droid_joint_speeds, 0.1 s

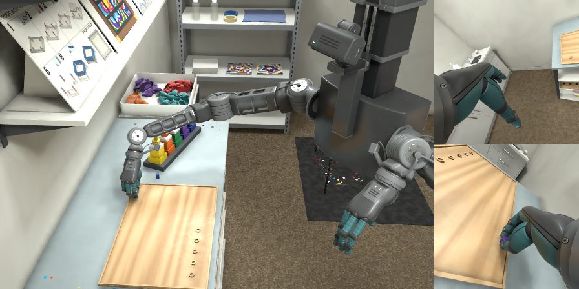R joints 62 54 -65 46 110 -60 -64, 640 -504 29, 1 -1 -100, 74 67 0, 8, tips 15 33 124, 24 56 126, 6 55 125, -10 40 66. L joints 83 79 -47 123 82 -93 41, 452 339 378, 1 0 -100, -100 0 -1, 96, tips 15 12 123, 21 -106 124, 4 -106 125, -13 -107 122. Torso joints 505. Base. Camera 1149 761 1103, -49 -69 -54, -81 58 0

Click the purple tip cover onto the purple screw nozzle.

[0.00, 0.00, 0.00, 0.00, 0.00, 0.00, 0.00, 1.00, 0.004, 0.024, -0.007, -0.001, -0.013, -0.007, -0.005, -0.016, -0.008, 0.000, 0.000, -0.010, 0.00, 0.00, 0.00, 0.00, 0.00, 0.00, 0.00, 0.00, 0.000, 0.000, 0.000, 0.000, 0.000, 0.000, 0.000, 0.000, 0.000, 0.000, 0.000, 0.000, 0.000, 0.000, 0.000, 0.00]
